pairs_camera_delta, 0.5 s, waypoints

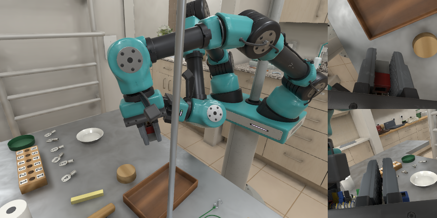R -44 -22 547, -96 -20 -21, -15 -31 94, 6. L -30 65 472, 24 90 35, -96 27 -4, 20. Camera 385, 3 -90 -43

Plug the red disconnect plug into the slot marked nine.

R: position x=+3 y=+10 z=+4 grip=-6 | L: position x=+0 y=+0 z=+0 grip=-20
